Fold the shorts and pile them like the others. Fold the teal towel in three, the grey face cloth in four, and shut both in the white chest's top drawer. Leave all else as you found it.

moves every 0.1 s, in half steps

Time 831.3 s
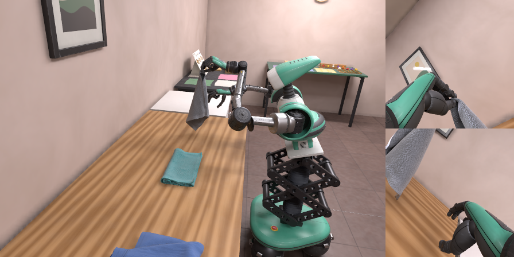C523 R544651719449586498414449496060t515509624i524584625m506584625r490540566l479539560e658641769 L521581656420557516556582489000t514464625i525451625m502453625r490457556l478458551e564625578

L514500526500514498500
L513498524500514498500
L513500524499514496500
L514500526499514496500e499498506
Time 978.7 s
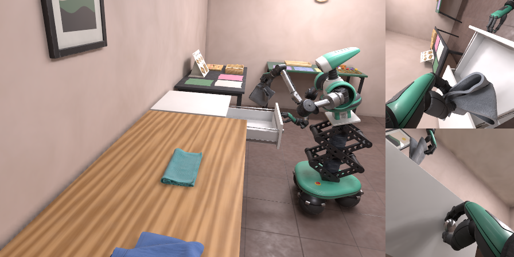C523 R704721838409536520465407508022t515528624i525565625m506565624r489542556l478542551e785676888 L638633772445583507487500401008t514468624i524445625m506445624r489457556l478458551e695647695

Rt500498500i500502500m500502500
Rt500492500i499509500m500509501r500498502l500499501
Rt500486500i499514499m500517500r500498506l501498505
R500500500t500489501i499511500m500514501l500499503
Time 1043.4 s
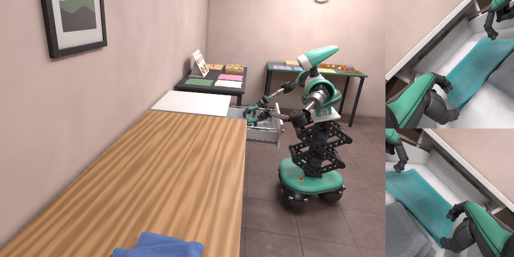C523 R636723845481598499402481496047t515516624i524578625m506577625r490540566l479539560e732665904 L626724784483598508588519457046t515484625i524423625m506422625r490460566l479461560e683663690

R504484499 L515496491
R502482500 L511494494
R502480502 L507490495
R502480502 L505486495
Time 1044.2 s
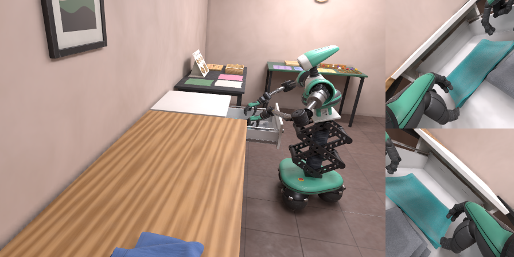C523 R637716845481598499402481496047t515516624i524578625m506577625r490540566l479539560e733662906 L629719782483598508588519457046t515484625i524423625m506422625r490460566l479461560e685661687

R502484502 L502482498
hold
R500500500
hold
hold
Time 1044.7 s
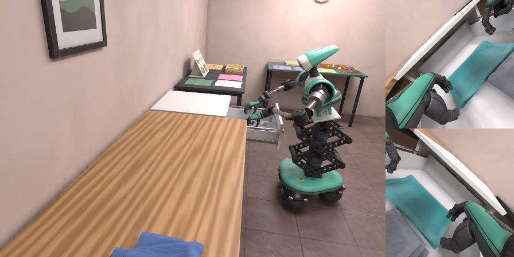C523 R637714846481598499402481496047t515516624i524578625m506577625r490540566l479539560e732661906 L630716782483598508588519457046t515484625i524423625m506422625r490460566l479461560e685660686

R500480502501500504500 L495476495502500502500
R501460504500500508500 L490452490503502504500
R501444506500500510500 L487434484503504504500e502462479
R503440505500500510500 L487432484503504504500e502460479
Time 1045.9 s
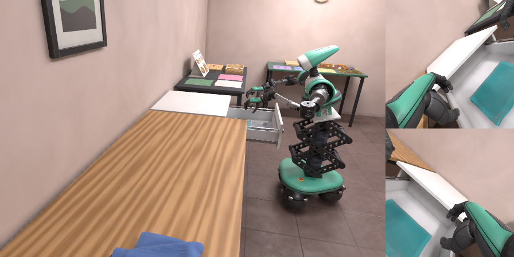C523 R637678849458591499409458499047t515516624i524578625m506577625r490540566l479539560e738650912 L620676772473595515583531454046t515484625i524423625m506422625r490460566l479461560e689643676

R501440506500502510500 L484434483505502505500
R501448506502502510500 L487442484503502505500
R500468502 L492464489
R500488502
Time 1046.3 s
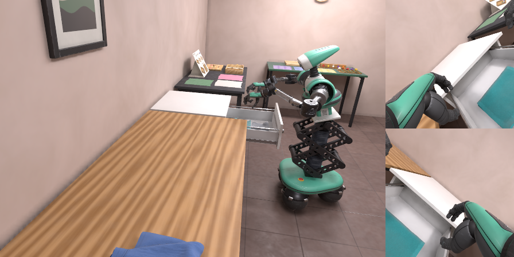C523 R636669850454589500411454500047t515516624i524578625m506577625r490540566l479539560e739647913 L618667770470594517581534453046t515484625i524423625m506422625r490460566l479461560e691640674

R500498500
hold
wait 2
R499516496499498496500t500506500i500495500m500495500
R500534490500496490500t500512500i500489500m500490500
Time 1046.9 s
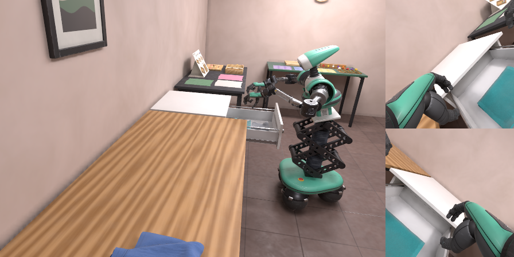C523 R636670850454589500411454500044t515517625i523576625m506576625r490540566l479539560e739647913 L618667769471594517582534453046t515484625i524423625m506422625r490460566l479461560e691640674

R501546485499496486500t500512500i500488500m500489500
R503546485501496485500t500511500i500488500m500489500
R505546485501496485500t500503499i500499500m500499500
R507548482501494485500t501509498i499496499m500496499r500500498l500501498
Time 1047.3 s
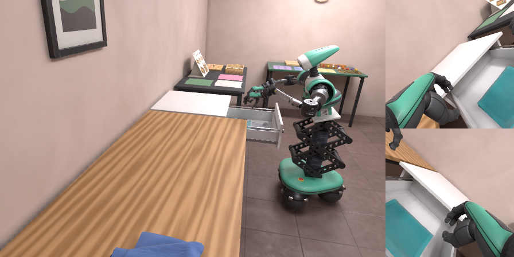C523 R637679847463593499407463497018t515530624i524563625m506564625r490540566l479539560e736650911 L618667770471594517582534453046t515484625i524423625m506422625r490460566l479461560e691640674

R508552480501494484500t500502500i500498500m500497500r499500500l500501500
R508552480501494484500t500503499i500496499m500497499r500500499l501500500
R510552480500496482500t500498501i501500501m500500501r500500501
R512552477500496482500t500502500i500499500m500499500e480512492
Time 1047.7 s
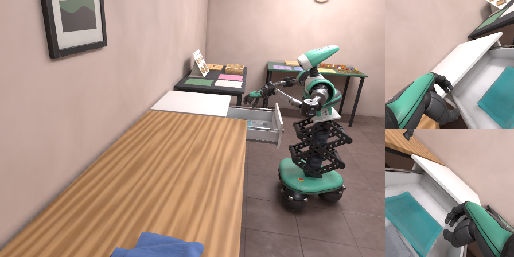C523 R639690843475597498404475493013t515534623i524561625m506562624r490540565l479539559e733654909 L618667770471594517582534453046t515484625i524423625m506422625r490460566l479461560e691640674

R512552477500496482500t501509498i499496499m500496499r500500498l500500498
R512550477501494484500t500501500i500498500m500499500r500501500l500500501
R516550476501494484500t499496501i500501501r500500501l500500501
R521550473501496485500i501502501
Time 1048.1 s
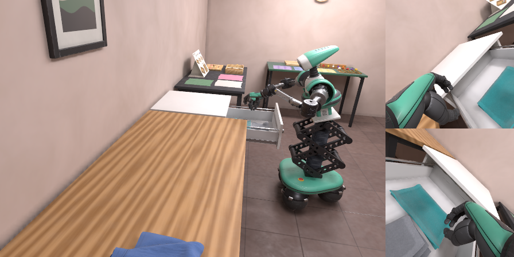C523 R642701838487599498401486489009t515536624i523560625m506560625r490540566l479539560e729657907 L618667770471594517582534453046t515484625i524423625m506422625r490460566l479461560e691640674

R525548473501498485500
R525546473502498487500t500499500
R523544473502496487500
R524544475502496487500
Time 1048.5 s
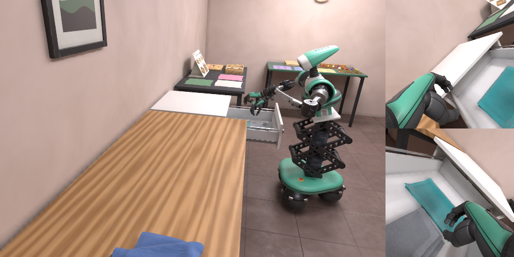C523 R648711833496600499401496487013t515533624i524560626m506561625r490540566l479539560e727662904 L618667770471594517582534453046t515484625i524423625m506422625r490460566l479461560e691640674

R517542482502498489500
R512542487
R509544492499500496500
R507540495
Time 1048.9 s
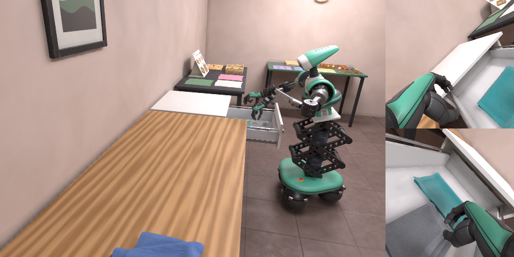C523 R651720830501600500401501486013t515533624i524560626m506561625r490540566l479539560e726665902 L618667770471594517582534453046t515484625i524423625m506422625r490460566l479461560e691640674

R504526499500500500500
hold
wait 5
R500500500
R502502500
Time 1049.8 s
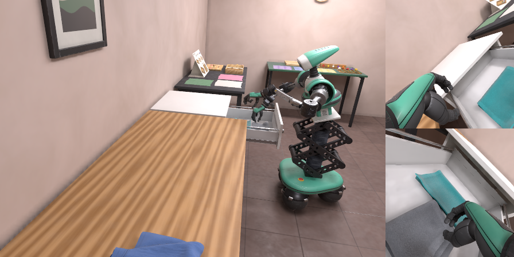C523 R651723830501600500401501486013t515533624i524560626m506561625r490540566l479539560e727667901 L618667770471594517582534453046t515484625i524423625m506422625r490460566l479461560e691640674

R502504500e498494500
R504504499
R502504500
R504506499
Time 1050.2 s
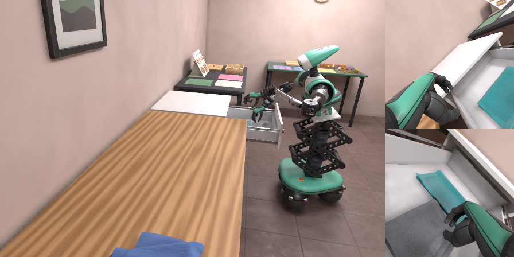C523 R652724829501600500401501486013t515533624i524560626m506561625r490540566l479539560e727666901 L618667769471594517582534453046t515484625i524423625m506422625r490460566l479461560e691640674

R504504499
R504504499
hold
R502504500
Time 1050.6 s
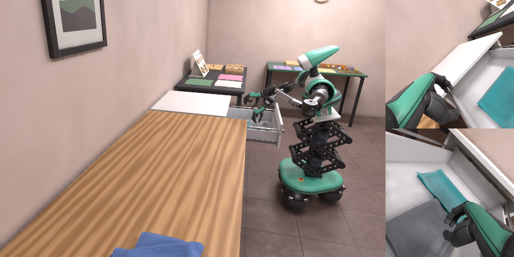C523 R652725829501600500401501486013t515533624i524560626m506561625r490540566l479539560e727666901 L618667770471594517582534453046t515484625i524423625m506422625r490460566l479461560e691640674

R502504500
R502506500
R502504500
R502504500
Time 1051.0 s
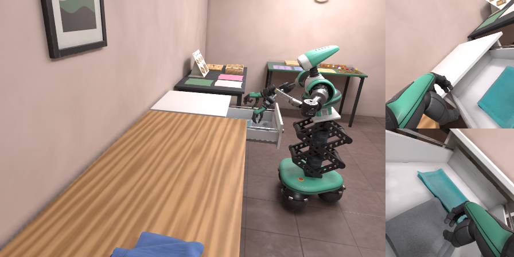C523 R653726829501600500401501486013t515533624i524560626m506561625r490540566l479539560e727667901 L618667770471594517582534453046t515484625i524423625m506422625r490460566l479461560e691640674

R500504500
R500506500
R500504500
R500504500
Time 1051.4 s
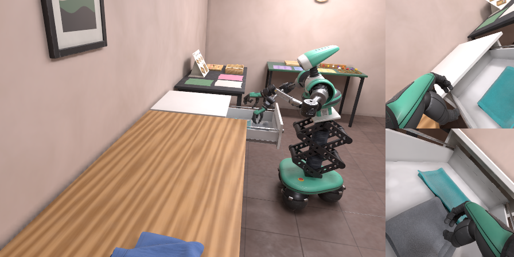C523 R653727829502600500401501486013t515533624i524560626m506561625r490540566l479539560e728667901 L618667770471594517582534453046t515484625i524423625m506422625r490460566l479461560e691640674

R500504500
R500506500
R500504500
R500504500
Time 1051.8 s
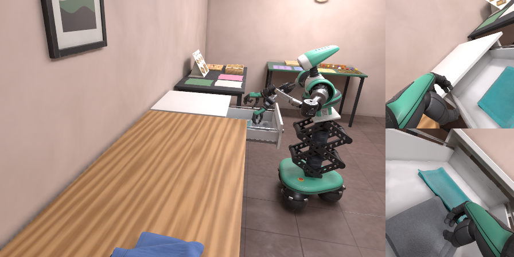C523 R653728829501600500401501486013t515533624i524560626m506561625r490540566l479539560e728668901 L618667770471594517582534453046t515484625i524423625m506422625r490460566l479461560e691640674

R500504500
R500506500
hold
R502504500
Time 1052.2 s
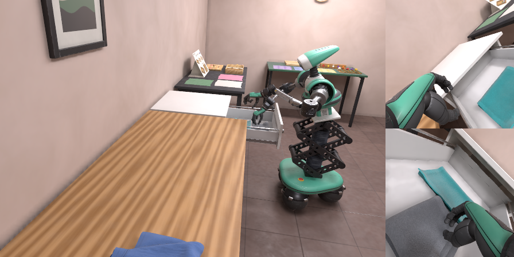C523 R653729829501600500401501486013t515533624i524560626m506561625r490540566l479539560e728668901 L618667770471594517582534453046t515484625i524423625m506422625r490460566l479461560e691640674

R502504500
R500506500
R500506500
R500506500
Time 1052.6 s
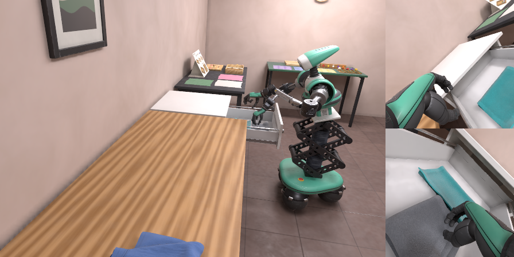C523 R653730829501600500401501486013t515533624i524560626m506561625r490540566l479539560e728668900 L618667770471594517582534453046t515484625i524423625m506422625r490460566l479461560e691640674

R500498500
hold
hold
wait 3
R502500502
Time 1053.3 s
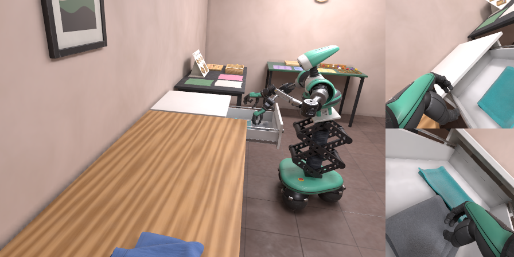C523 R653730829501600500401501486013t515533624i524560626m506561625r490540566l479539560e728668900 L618667770471594517582534453046t515484625i524423625m506422625r490460566l479461560e691640674

R503500504
R502500508
R502500508m501500501
R502500510
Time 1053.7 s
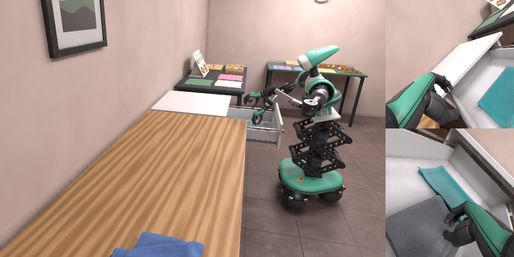C523 R653730830501600500401501486013t515533624i524560626m506561625r490540566l479539560e729668901 L618667769471594517582534453046t515484625i524423625m506422625r490460566l479461560e691640674

R504500507
R502500510
R502500508
R502500510i499501500m499500500
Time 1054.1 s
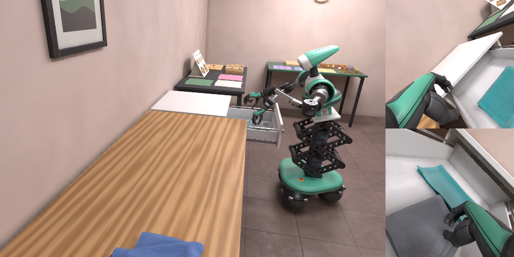C523 R653730832501600500401501486013t515533624i524561626m507561626r490540566l479539560e730667902 L618667769471594517582534453046t515484625i524423625m506422625r490460566l479461560e691640674

R504500507i499501499
R504500507m499500499
R502500508t500500501
R502500508
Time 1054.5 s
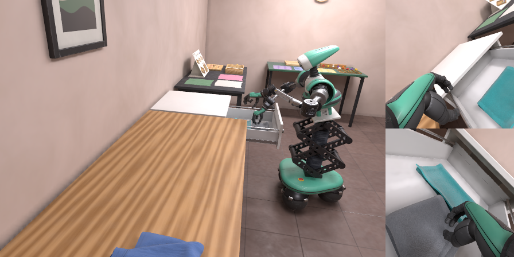C523 R654730834501600500401501486013t515533624i523561625m506560625r490540566l479539560e731666903 L618667769471594517582534453046t515484625i524423625m506422625r490460566l479461560e691640674

R501500506t500501500i500502500
Rt500506498i500499500m500497499r500500499l500500499
R500500502t500507498i500498500r500500497l500500497
Rt500505499l501500497
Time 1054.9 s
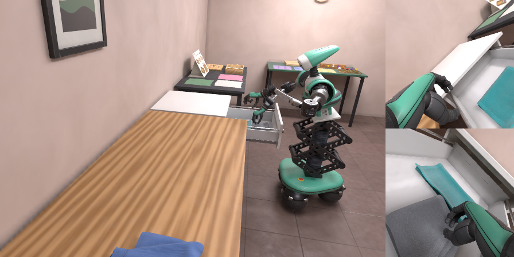C523 R654730834501600500401501486008t515537623i523561625m506559624r490540565l479539559e731666903 L618667769471594517582534453046t515484625i524423625m506422625r490460566l479461560e691640674

Rt500501499m500499500r500500497
Rt500499500r500500497l500501498
R502488500t500498501m500500501r500501498
R502470500t500498501i500501500m500501501
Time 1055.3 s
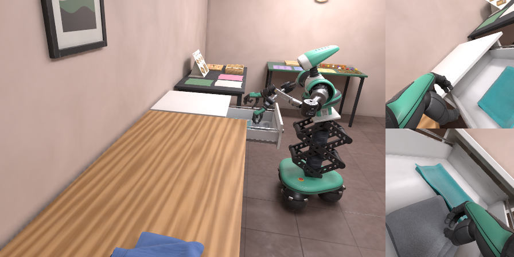C523 R654729834501600500401501486007t515537624i523560625m506558625r490541561l478540555e731666903 L618667770471594517582534453046t515484625i524423625m506422625r490460566l479461560e691640674

R500454500500500502500t500498501r500500501l500500501
R500446500501500504500t500496501i501500501m501503501r500500505l500499504
R500444500499500506500
R500462498t500497500m500502500r500500502
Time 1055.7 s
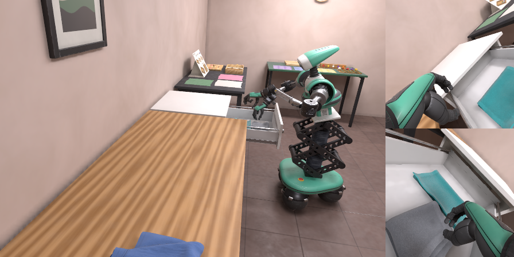C523 R654718834498600500401498486012t515534625i524561626m507561626r490540566l478539559e732663905 L618667770471594517582534453046t515484625i524423625m506422625r490460566l479461560e691640674

Rr500500501
hold
hold
R500476500499502504500
R498452498500502508500
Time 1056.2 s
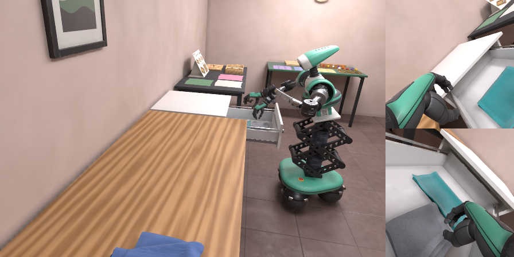C523 R654717834497600499401497487013t515533624i524560626m506561625r490540566l478539559e732662906 L618667770471594517582534453046t515484625i524423625m506422625r490460566l479461560e691640674

R496434499500504510500
R495430497500504510500
R493426497498504511500
R493424497498504513500
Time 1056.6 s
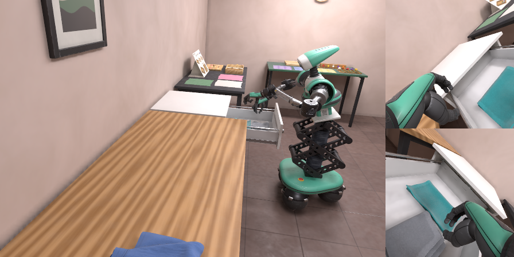C523 R652704834491600499401491489013t515533624i524560626m506561625r490540566l478539559e732659907 L618667770471594517582534453046t515484625i524423625m506422625r490460566l479461560e691640674

R493424497498504513500
R495426495500504512500e486480503
R495434495500504510500
R495442495500504508500
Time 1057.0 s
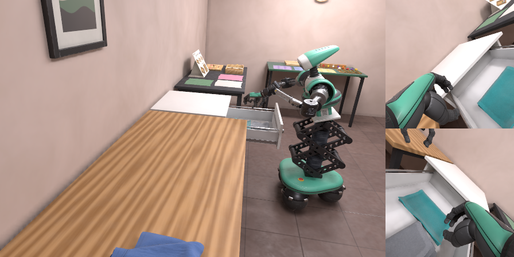C523 R651688833481598499402481492013t515533624i524560626m506561625r490540566l478539559e730655908 L618667770471594517582534453046t515484625i524423625m506422625r490460566l479461560e691640674

R497464496
hold
hold
hold
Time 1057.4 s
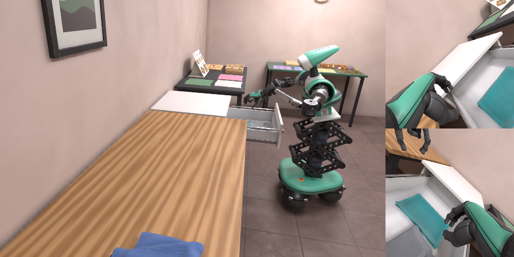C523 R650683832480598499402480494013t515533624i524560626m506561625r490540566l478539559e728655907 L618667770471594517582534453046t515484625i524423625m506422625r490460566l479461560e691640674

B497500500
R500500500 B486500500
R500498500500500502500 B471500500
B456500500
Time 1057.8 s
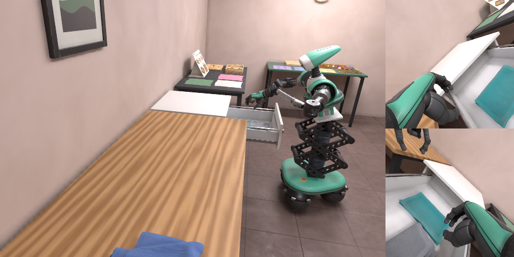C523 R656684831480598499402480494013t515533624i524560626m506561625r490540566l478539559e733655906 L624668768471594517582533453046t515484625i524423625m506422625r490460566l479461560e696640673

R512492498 B446500499
B438500499
B435500499
B437500500
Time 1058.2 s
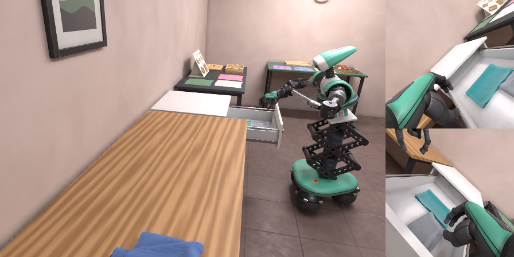C523 R682683826479598499402479494013t515533624i524560626m506561625r490540566l478539559e757655902 L649667764471594517581534453046t515484625i524423625m506422625r490460566l479461560e719640669

B443501500
B453501500
B465500500
B481500500
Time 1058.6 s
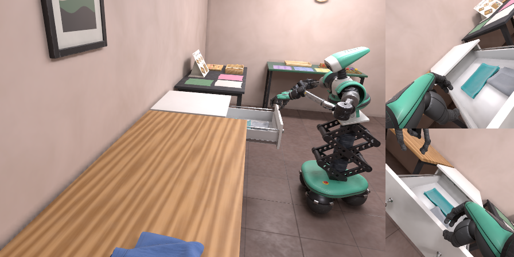C523 R700683823479598499403479494013t515533624i524560626m506561625r490540566l478539559e776655898 L667666760470594517581534453046t515484625i524423625m506422625r490460566l479461560e738640665

hold
hold
hold
hold
